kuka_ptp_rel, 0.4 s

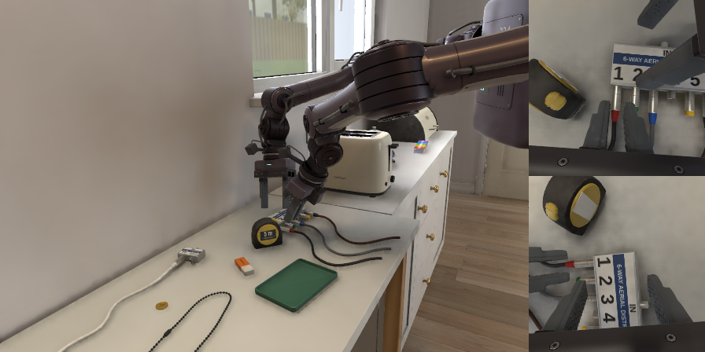R joints 81 28 -95 61 -67 14 65, 596 -128 62, -1 34 -94, 86 -47 -18, 64. L joints 82 11 -105 84 -51 -25 129, 547 -69 54, 41 -23 -88, -48 -88 0, 14. Torso joints 739. Base. Camera 457 796 422, 17 -94 -29, -99 -16 -5

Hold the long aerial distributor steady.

R: PTP_REL {A1 -0.40, A2 -0.20, A3 -0.09, A4 -0.37, A5 0.34, A6 -0.08, A7 -0.19}
L: PTP_REL {A1 -0.19, A2 -0.07, A3 -0.11, A4 -0.30, A5 0.25, A6 0.02, A7 -0.25}
